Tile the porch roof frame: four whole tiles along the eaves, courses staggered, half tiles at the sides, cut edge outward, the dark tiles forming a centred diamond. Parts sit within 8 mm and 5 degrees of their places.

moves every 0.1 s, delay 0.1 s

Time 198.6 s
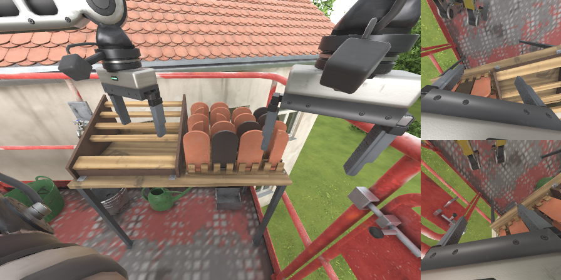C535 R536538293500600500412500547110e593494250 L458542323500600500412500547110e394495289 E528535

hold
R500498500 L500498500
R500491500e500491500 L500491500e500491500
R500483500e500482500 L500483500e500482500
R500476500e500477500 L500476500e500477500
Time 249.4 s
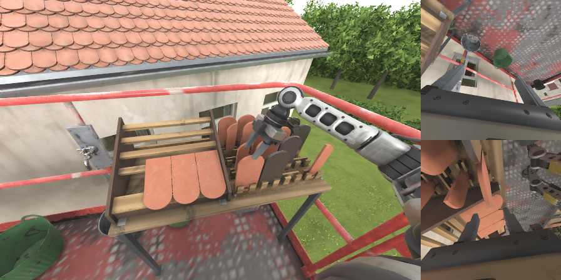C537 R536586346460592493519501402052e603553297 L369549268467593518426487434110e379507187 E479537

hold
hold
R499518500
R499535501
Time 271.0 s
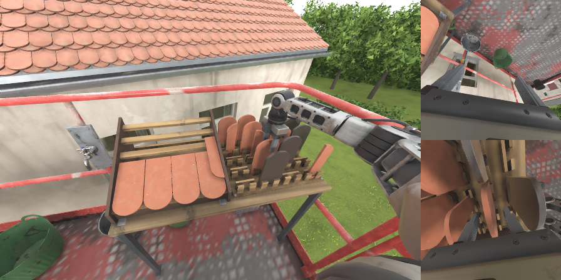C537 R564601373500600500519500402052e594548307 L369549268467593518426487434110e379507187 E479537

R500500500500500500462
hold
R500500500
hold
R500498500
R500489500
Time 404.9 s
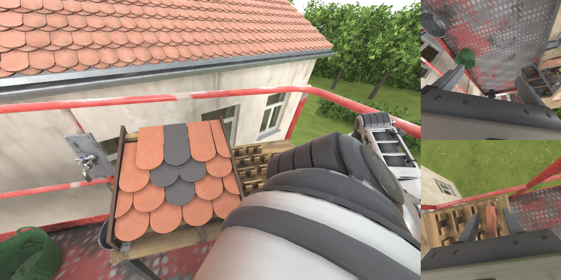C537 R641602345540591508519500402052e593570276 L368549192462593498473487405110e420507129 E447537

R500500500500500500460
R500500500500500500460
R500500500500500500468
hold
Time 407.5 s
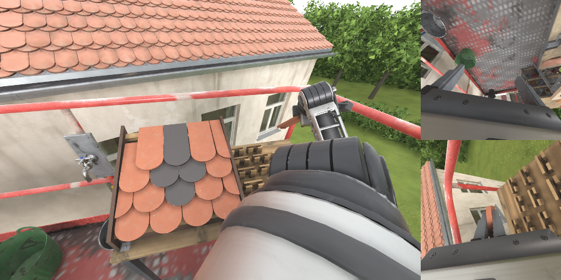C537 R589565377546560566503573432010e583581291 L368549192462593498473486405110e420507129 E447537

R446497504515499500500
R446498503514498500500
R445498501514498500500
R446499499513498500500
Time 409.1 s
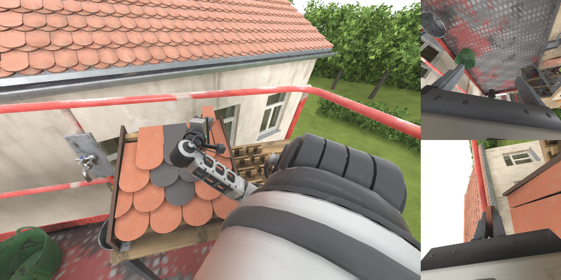C537 R496567371535506594504600492010e537600302 L368548192462593498473486405110e420507129 E447537

R447506487506497501500
R448506487505497501500
R448506486504497501500
R448507485503497501500
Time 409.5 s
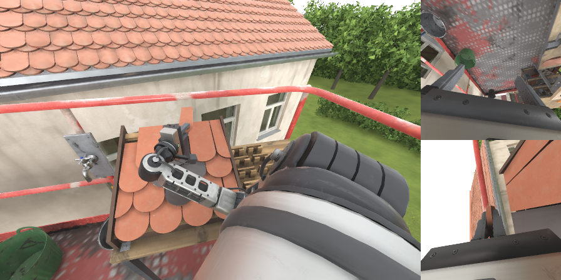C537 R474570365531500595503600499010e521601301 L368548192462593498473486405110e420507129 E447537

R448508485502497501500
R449508485502497501500
R449508484502497502500
R449508483501497501500
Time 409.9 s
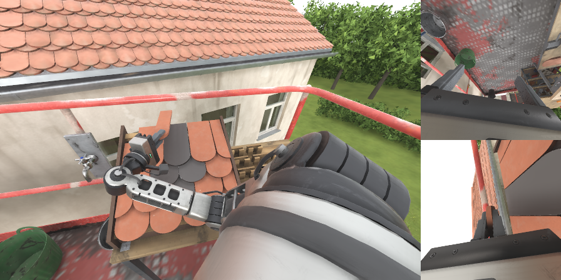C537 R454573360528497596502600502010e504598297 L368548192462593498473486405110e420507129 E447537

R450509483500497501500
R453509483500497501500
R458510485499498501500
R467510487499498501500
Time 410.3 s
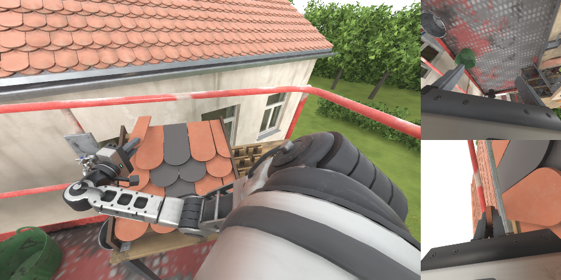C537 R430577352524497597500600503010e488591292 L368548192462593498473486405110e420507129 E447537

R477510490
R488506494500499500500
hold
hold
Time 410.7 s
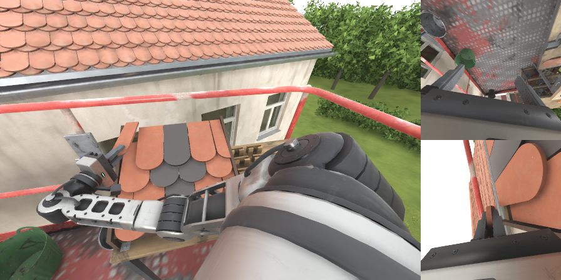C537 R419581347523498597499600502010e479585288 L368548192462593498473486405110e420507129 E447537

hold
hold
hold
R495507503
R492515505502500500500
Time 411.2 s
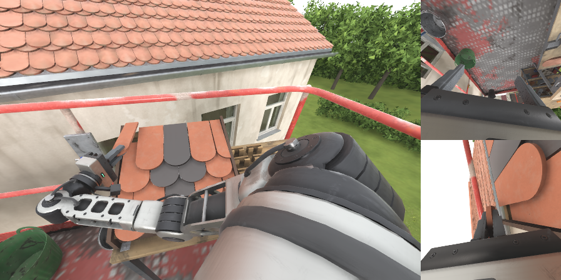C537 R419581347522499597499600501010e479585288 L368548192462593498473487405110e420507129 E447537

R493517504
R497515503
R500511500
R501508499499500500540
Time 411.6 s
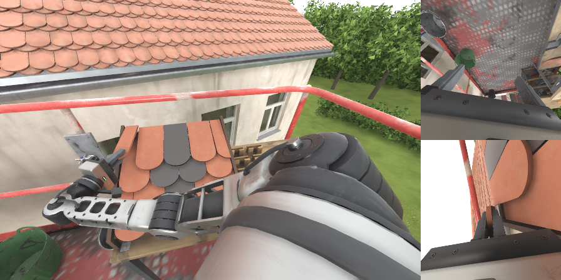C537 R417588349522497597500600503010e476582288 L368548192462593498473487405110e420507129 E447537

R500505498500500500540
R500502499500500500528
hold
hold
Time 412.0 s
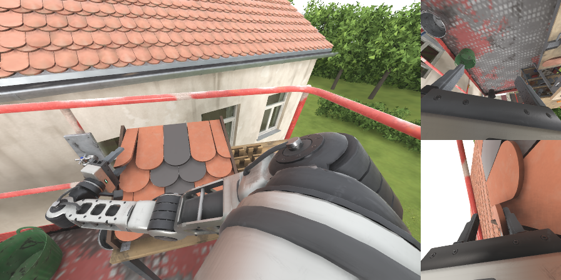C537 R417590349522498597500600502052e476582287 L368548192462593498473487405110e420507129 E447537

hold
R501508499493500498500
R502515497486500497500
R502517490482500497500
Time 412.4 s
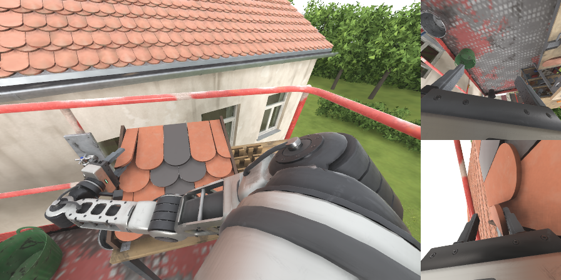C537 R417593349522504597501600495052e476582287 L368548192462593498473487405110e420507129 E447537

R503515483481500496500
R505514477481500496500
R506511477483499497500
R508499487490496498500
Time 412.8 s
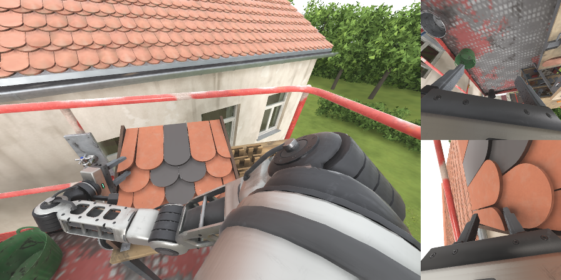C537 R419599341523529593506595468052e477585282 L368548192462593498473487405110e420507129 E447537

R511485499498493499500
R517473508502491499500e526519509
R523465512502489499540
R527460513502489499540
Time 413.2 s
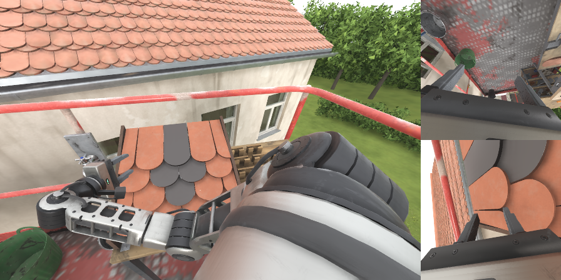C537 R425591341513533594512593466052e485591281 L368549192462593498473487405110e420507129 E447537

R528457511503489499540
R528455507504491499525
R528455503503493500500
R526456497503496502500
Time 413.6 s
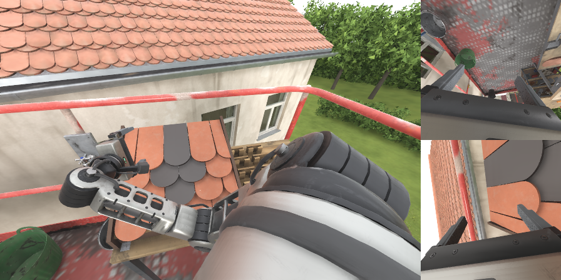C537 R435576345500530595518594471110e496597287 L368549192462593498473487405110e420507129 E447537

R523460493503499503500
R519467493502500503500e495498496
R515475496501500503500e493499489
R508487498e496500491
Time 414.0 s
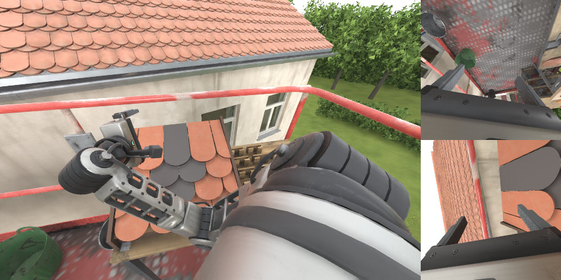C537 R446557342495527596515595474110e496597288 L368549192462593498473487405110e420507129 E447537

R503496500501500501500
hold
R500500500
hold
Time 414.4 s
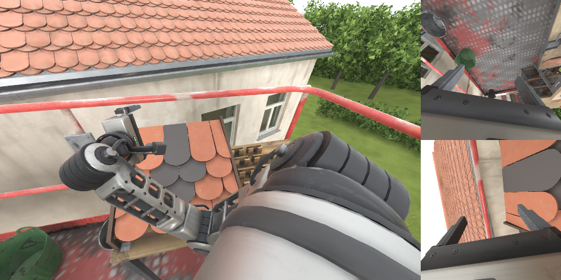C537 R447555342494526596514596475110e496597285 L368549192462593498473486405110e420507129 E447537

hold
hold
hold
hold
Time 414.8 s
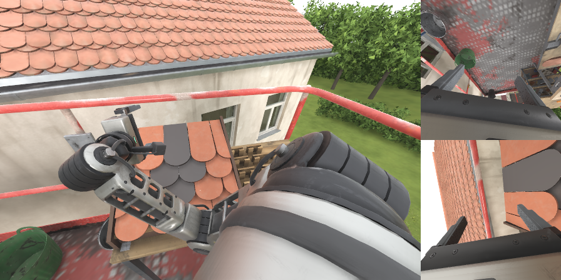C537 R447555342494526596514596475110e496597285 L368549192462593498473487405110e420507129 E447537

hold
hold
hold
hold
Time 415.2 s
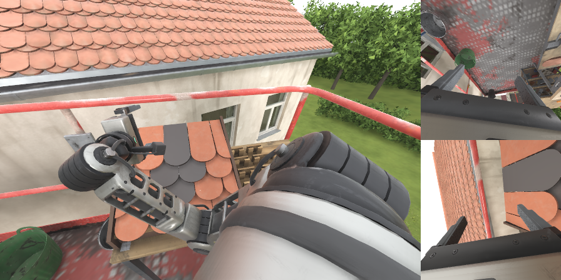C537 R447555342494526596514596475110e496597285 L368549192462593498473487405110e420507129 E447537

done
